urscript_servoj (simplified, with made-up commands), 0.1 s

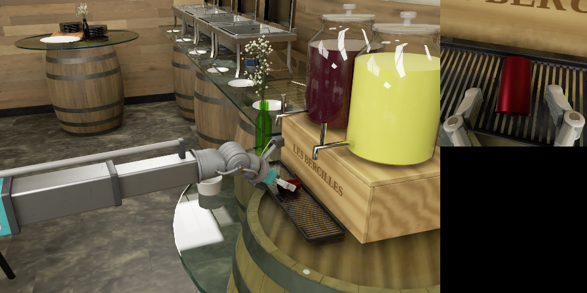R joints -8 184 162 8 -35 170, 1025 145 34, 80 19 -57, 23 -97 1, 60. Torso joints 559. Camera 622 -752 574, 22 89 -40, 97 -25 -3
servoj([-0.1322, 0.184, 0.162, 0.1367, -0.6173, 2.9682])
rq_move(37)
set_torso([0.559])

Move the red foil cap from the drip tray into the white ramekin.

servoj([-0.1322, 0.184, 0.162, 0.1373, -0.6158, 2.9679])
set_torso([0.545])
